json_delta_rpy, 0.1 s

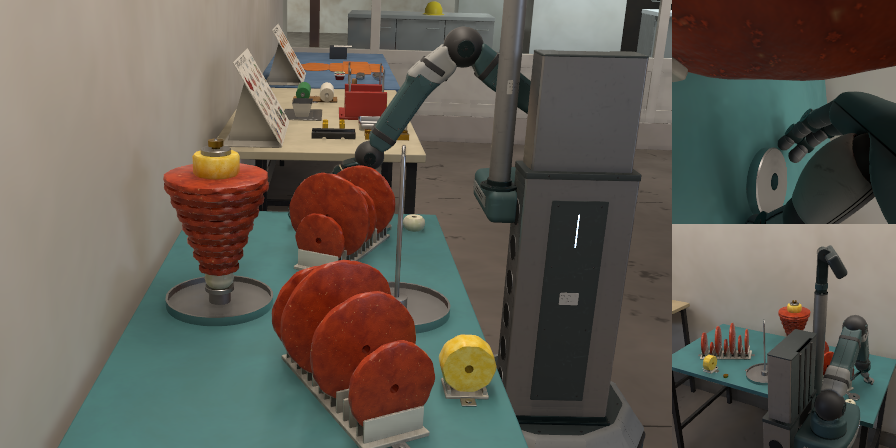R 76 641 15, 42 33 -85, -55 83 5, 64, tips 13 9 124, 21 89 126, 4 86 125. Base. Camera -1929 570 665, 95 0 -31, 1 -100 2

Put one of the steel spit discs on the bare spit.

{"arm": {"grip": 0.55, "thumb": {"thumb_x": 0.0, "thumb_y": -1.7, "thumb_z": 0.0}, "middle": {"middle_x": 0.0, "middle_y": 1.3, "middle_z": 0.0}}}
